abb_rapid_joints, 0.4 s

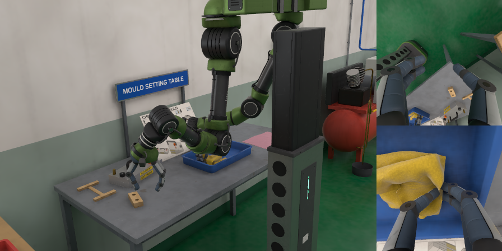R joints -25 18 58 -36 -93 -63, 513 -94 30, 0 0 -100, -3 100 0, 0, tips 0 -7 145, 12 8 148, -12 9 147. L joints 101 4 122 34 -100 136, 67 628 297, 0 0 -100, 74 67 0, 54, tips 0 36 145, 12 -35 146, -12 -36 146. Torso joints 830. Base. Camera -819 1254 833, 70 -65 -30, -69 -72 -5
T_ROB_R: MoveAbsJ [-24.7,17.8,57.5,-36.5,-92.8,-62.8], vmax, fine, tool0;
T_ROB_R: g_MoveTo 0.0;
T_ROB_R: Set_thumb [0.0,-6.7,144.9];
T_ROB_R: Set_index [11.5,8.1,147.9];
T_ROB_R: Set_middle [-11.5,8.7,146.8];
T_ROB_L: MoveAbsJ [100.6,4.1,121.7,33.7,-100.0,135.6], vmax, fine, tool0;
T_ROB_L: g_MoveTo 54.2;
T_ROB_L: Set_thumb [0.0,36.1,145.3];
T_ROB_L: Set_index [11.5,-34.8,146.4];
T_ROB_L: Set_middle [-11.5,-35.6,146.4];
Set_torso [830.2];
Set_base [0.0,0.0,0.0];

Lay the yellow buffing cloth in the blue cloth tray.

T_ROB_R: MoveAbsJ [-24.7,18.0,57.1,-36.4,-92.6,-62.6], vmax, fine, tool0;
T_ROB_R: g_MoveTo 38.3;
T_ROB_R: Set_thumb [0.0,-30.4,145.9];
T_ROB_R: Set_index [11.5,29.1,146.9];
T_ROB_R: Set_middle [-11.5,29.7,147.0];
T_ROB_L: g_MoveTo 54.1;
T_ROB_L: Set_thumb [0.0,35.9,145.2];
T_ROB_L: Set_index [11.5,-35.1,146.5];
T_ROB_L: Set_middle [-11.5,-35.6,146.3];
